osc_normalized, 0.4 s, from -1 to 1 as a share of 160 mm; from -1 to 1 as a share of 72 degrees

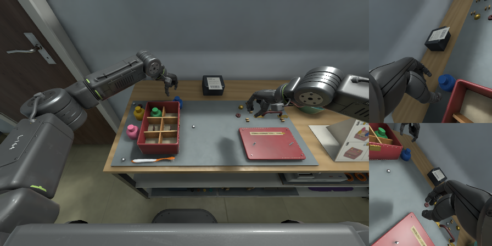R 468 -261 944, 0 0 -100, 94 34 0, 19, tips 12 24 105, 20 55 106, 6 55 106, -9 34 55, -18 33 50. L 646 60 898, -2 0 -100, -84 55 1, 29, tips 12 -10 104, 12 -68 105, 5 -36 62, -8 -34 55, -18 -33 50. Base. Head 0 52. Camera 129 -1 1310, 61 0 -79, 0 -100 0

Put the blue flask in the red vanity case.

[0.002, -0.002, 0.000, 0.000, 0.000, 0.000, 0.53, 0.000, 0.000, 0.000, 0.000, 0.000, 0.000, 0.000, 0.000, 0.000, 0.000, 0.000, 0.000, 0.000, 0.000, 0.000, 0.056, -0.062, -0.023, -0.001, 0.001, 0.025, 0.27, 0.000, 0.000, 0.000, 0.000, 0.000, 0.000, 0.000, 0.000, 0.000, 0.000, 0.000, 0.000, 0.000, 0.000, 0.000, 0.000, 0.000, 0.000, 0.000, 0.000]
